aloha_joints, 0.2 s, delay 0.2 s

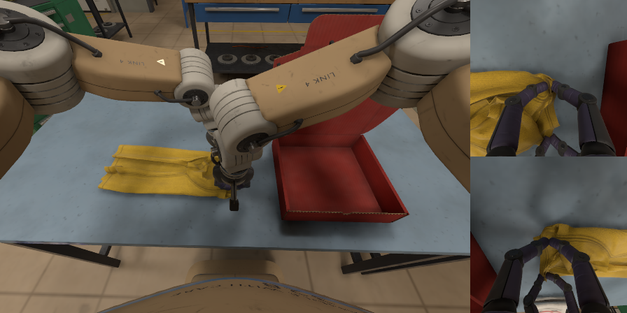R joints 109 -12 -109 98 -66 1 111, 346 11 31, 19 6 -98, 1 100 7, 0, tips 0 -7 146, 0 7 147. L joints 105 -2 -115 77 -53 9 -97, 462 7 28, 17 -22 -96, -4 -98 21, 2, tips 0 11 145, 0 -8 145. Torso joints 422. Base. Head 0 52. Camera 105 0 484, 61 0 -79, 0 -100 0
[1.835, -0.040, -2.009, 1.352, -0.931, 0.165, -1.697, 0.01, 0.000, 0.011, 0.145, 0.000, -0.008, 0.145, 1.908, -0.209, -1.906, 1.713, -1.147, 0.021, 1.941, 0.00, 0.000, -0.007, 0.146, 0.000, 0.007, 0.147, 0.422, 0.000, 0.000, 0.000, -0.001, 0.907]

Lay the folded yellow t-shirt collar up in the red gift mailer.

[1.834, -0.039, -2.009, 1.352, -0.931, 0.165, -1.697, 0.00, 0.000, 0.005, 0.143, 0.000, -0.001, 0.142, 1.911, -0.207, -1.889, 1.707, -1.163, 0.038, 1.985, 0.02, 0.000, -0.014, 0.146, 0.000, 0.014, 0.147, 0.422, 0.000, 0.000, 0.000, -0.001, 0.907]
